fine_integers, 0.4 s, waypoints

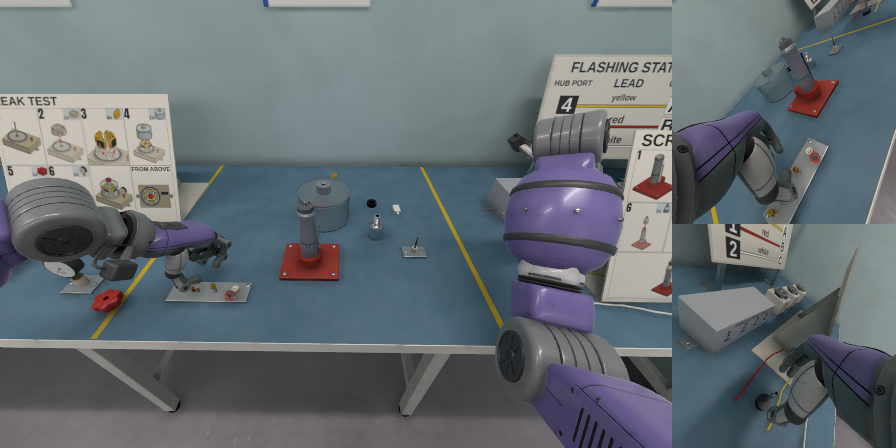R 575 -414 86, 0 0 -100, 17 -99 0, 54, tips 15 13 124, 24 81 125, 6 81 125, -10 40 66. L 498 230 51, 0 0 -100, -86 51 0, 15, tips 17 -26 107, 17 -67 108, 6 -44 74, -10 -40 66. Base. Head 0 40. Camera 202 0 419, 77 0 -64, 0 -100 0
57483,-41427,8609,-31273,-2600,-65,5368,1513,1254,12445,2363,8107,12543,640,8137,12541,-1007,4015,6638,49778,23005,5118,-15516,27298,-38,1458,1686,-2592,10662,1720,-6720,10773,578,-4379,7450,-978,-3983,6607,0,0,0,16,6991

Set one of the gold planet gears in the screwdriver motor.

57489,-41423,8606,-31273,-2600,-65,5419,1522,1231,12446,2362,8140,12542,637,8169,12542,-1005,4013,6565,49833,23117,2389,-15523,27298,-35,727,1781,-2947,10674,1853,-5999,10786,575,-4388,7470,-980,-3982,6618,-20,-21,1,3,6988
